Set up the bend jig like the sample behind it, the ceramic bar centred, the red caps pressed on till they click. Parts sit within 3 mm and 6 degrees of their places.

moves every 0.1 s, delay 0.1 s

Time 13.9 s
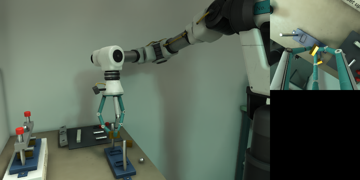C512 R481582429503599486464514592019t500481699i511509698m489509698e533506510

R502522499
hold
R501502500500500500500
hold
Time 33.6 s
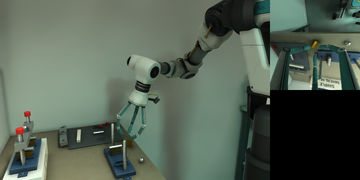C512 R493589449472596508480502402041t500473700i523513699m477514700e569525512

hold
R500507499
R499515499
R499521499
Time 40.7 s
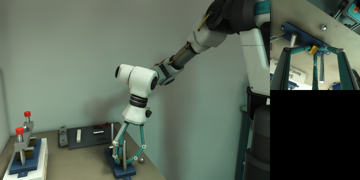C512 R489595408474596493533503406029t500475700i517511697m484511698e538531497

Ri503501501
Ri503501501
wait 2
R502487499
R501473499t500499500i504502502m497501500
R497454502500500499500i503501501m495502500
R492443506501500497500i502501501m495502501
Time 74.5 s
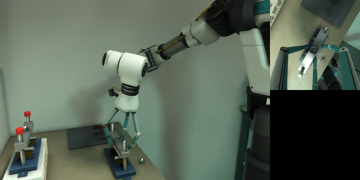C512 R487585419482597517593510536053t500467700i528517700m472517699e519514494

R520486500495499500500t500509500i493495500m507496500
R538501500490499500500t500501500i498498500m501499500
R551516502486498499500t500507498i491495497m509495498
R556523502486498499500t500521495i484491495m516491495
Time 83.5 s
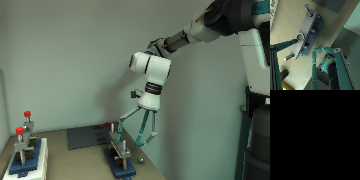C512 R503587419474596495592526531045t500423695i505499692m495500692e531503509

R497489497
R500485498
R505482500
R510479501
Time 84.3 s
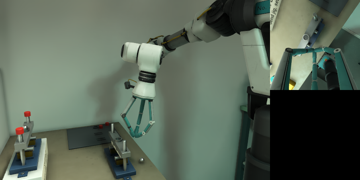C512 R501577418482598497592518536000t500492694i505501693m495501693e528501508

R501498500t500488505i515509506
Rt500496501m496503501
Ri500501500
hold
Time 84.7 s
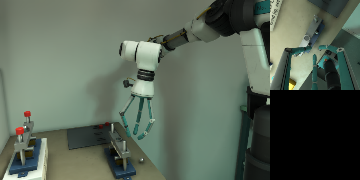C512 R501576419483598497592517536032t500479700i521511700m479510699e528500508

Ri499500500m501500500
hold
hold
R501500498i499500500
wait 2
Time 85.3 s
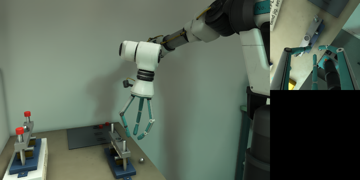C512 R500576419483598497592517536031t500478699i520511699m480511699e528501508

hold
R507507499
R512516499
R519526499
R521532499
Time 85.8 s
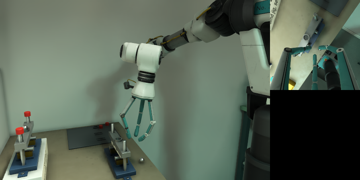C512 R502579418483598497592517536031t500478699i519511699m480511699e528502508

R518531499
R512525499
R507515499
hold
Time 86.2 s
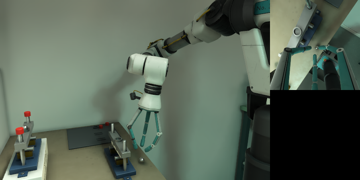C512 R507590418483598497592517536031t500478699i519511699m480511699e530506508

hold
hold
hold
R500507500
R500514501
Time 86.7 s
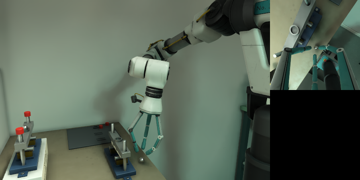C512 R508591418483598497592517536031t500478699i519511699m480511699e530506508

R500520501
R501522500
R501520500
R501516500
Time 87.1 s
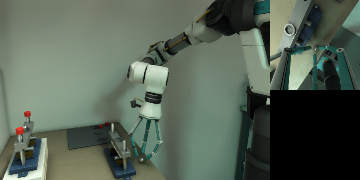C512 R508597419483598497592517536031t500478699i519511699m480511699e531508507

R501510500
hold
hold
Rt500502500i497499500m502500500
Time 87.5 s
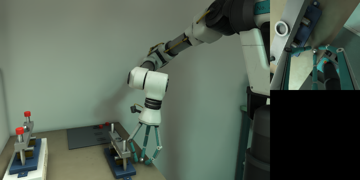C512 R507601419483598497592517536031t500478699i519511699m481510699e532510507

Rt500508500i493496500m506497500
Rt500511500i490494500m510495500
Rt500510500i491495500m509495500
Rt500500501i499500500m500501500
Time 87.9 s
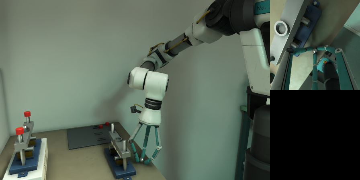C512 R507601419483598497592517536018t500485699i513508700m486508699e532510507

Rt500503498i494497497m505498498
Rt500506496i490495495m508496496
Rt500507497i491495496
Rt500506498m508495497
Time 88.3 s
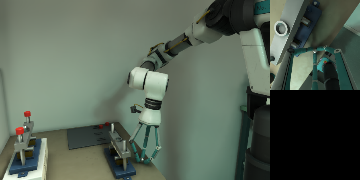C512 R507601419483598497592517536016t500486699i512507699m486508699e532510507

hold
hold
R501487499
R500474499
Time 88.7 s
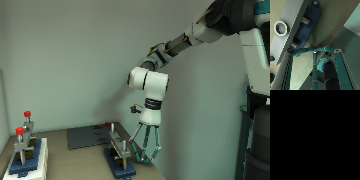C512 R507601419483598497592517536016t500487699i512507699m486507699e532510507

R497457499500501500500
R493446499
R482441499500502500500
R471445499500503500500
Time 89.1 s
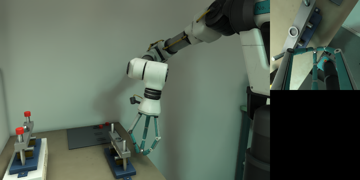C512 R506590419483598497592517535016t500487699i512507699m486507699e530505508

R457459500
R450475499500502500500
R456491499e491498495
R468500500500501501500
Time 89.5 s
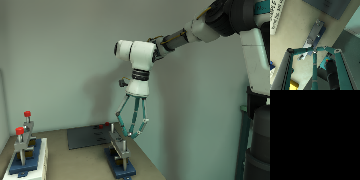C512 R494575419483598497593517533016t500487699i512507699m486507699e527502507

R484503500
hold
R499500499
hold
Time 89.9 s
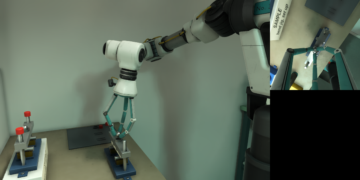C512 R485576419482598497593518532016t500487699i512507699m486507699e525502505

hold
hold
R502501500
R502503500
R502505500
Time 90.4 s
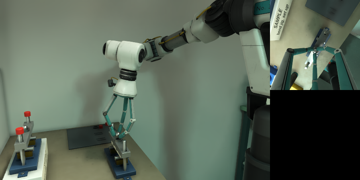C512 R485576419482598497593518532016t500487699i512507699m486507699e525502505

R501505500t500504499i494496498m507497498
Rt500501500i498499500m502499500
Rt500499500i501500500m499500500
Rt500499500i501501500m498501500
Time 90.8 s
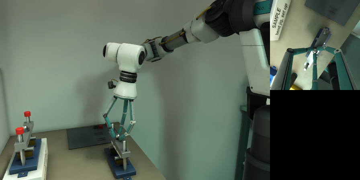C512 R485578419482598497593518532016t500486699i513507699m486508699e525503505

Rt500498499i501501499m498501500
Ri502501499m497502500
Rt500498500i501501500m497502501
Ri501501500m496502501
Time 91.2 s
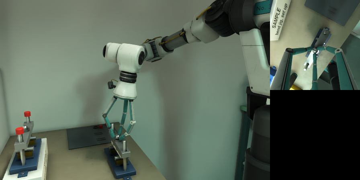C512 R485578419482598497593518532021t500484698i515508699m485508698e525503505

hold
Rt500499500i501501500m498501500
Rt500498500i502501500m501500500
hold
Rt500499501
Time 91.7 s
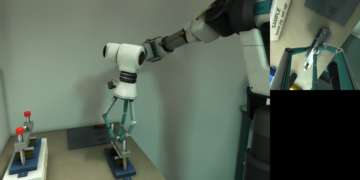C512 R485578419482598497593518532026t500481699i517510699m483510699e525503505

Rt500499501
hold
R502493499
R502482499
R499469505501499500500t500498500i502501501m498502501
R495458514502497500500
